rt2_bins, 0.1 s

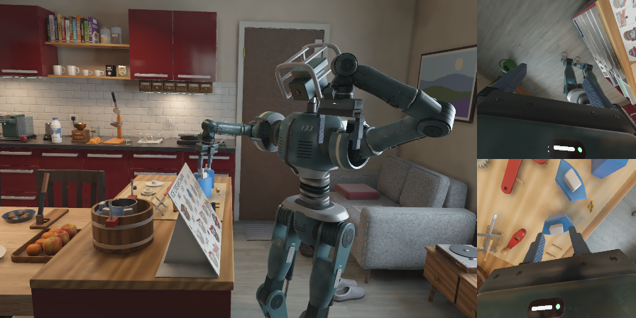R 191 -526 172, 3 -14 -99, -99 -13 -1, 47. L 322 339 424, 0 0 -100, 0 -100 0, 110. Base. Camera 1155 917 564, -62 -76 -20, -78 63 3

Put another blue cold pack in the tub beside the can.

0 128 128 128 128 128 128 145 128 128 128 128 128 128 0 128 128 128
